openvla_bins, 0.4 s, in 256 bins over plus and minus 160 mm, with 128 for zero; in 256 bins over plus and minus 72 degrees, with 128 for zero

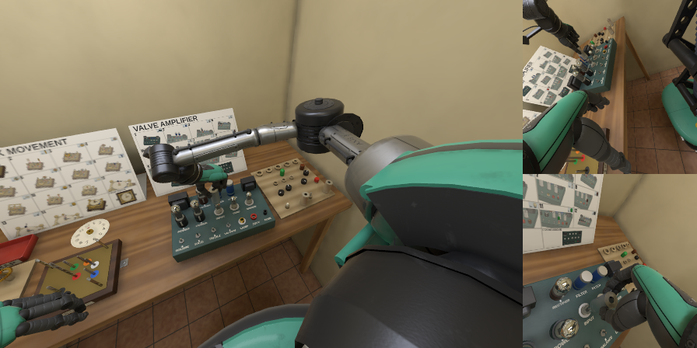R -154 55 559, -1 73 68, 55 -57 61, 20, tips 15 30 124, 24 64 125, 7 65 125, -10 43 56, -22 42 51. L -384 299 299, -1 73 68, -62 53 -58, 96, tips 15 12 123, 21 -106 124, 4 -106 125, -13 -107 122, -28 -104 102. Base. Head -37 42. Camera 589, 1 -73 -68

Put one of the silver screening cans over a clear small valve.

127 151 149 128 128 128 13 128 128 128 128 128 128 128 128 128 128 128 128 128 128 128 128 128 128 128 128 128 255 128 128 128 128 128 128 128 128 128 128 128 128 128 128 128 128 128 128 128 128
